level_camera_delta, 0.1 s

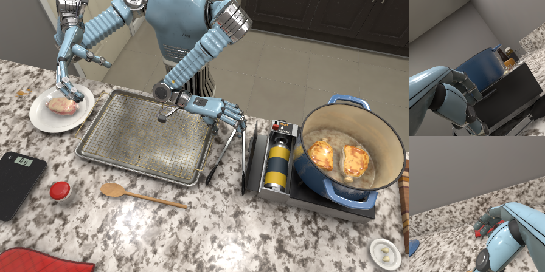R -313 573 549, 77 55 -33, -40 1 -91, 108, tips 16 23 126, 25 155 127, 7 155 127, -11 156 122, -28 156 103. L 79 757 492, 40 88 -23, -84 46 30, 76, tips 16 -43 128, 25 -136 128, 7 -136 127, -11 -136 122, -28 -139 106. Camera 880, 1 85 53, 100 -1 0

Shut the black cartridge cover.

R501500499500500500500 L518529496501499500501t500500500i500500500m500500500r500500500l500500500
